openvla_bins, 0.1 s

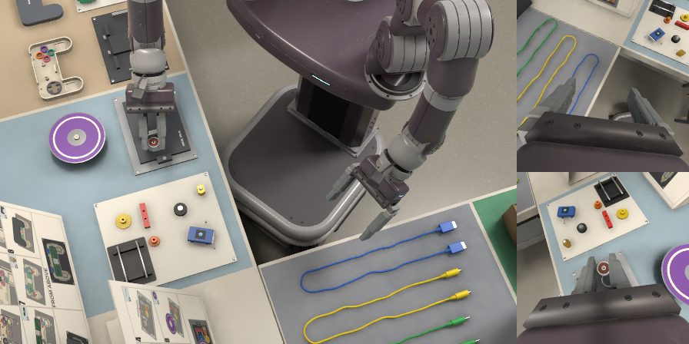R -217 -62 1598, 0 91 42, -100 3 -6, 24. L 181 84 1516, -54 68 49, -59 -72 36, 94. Base. Camera 1521, 4 -40 -92

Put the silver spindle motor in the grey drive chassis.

127 127 136 128 128 128 0 128 128 128 128 128 128 255 128 128 128
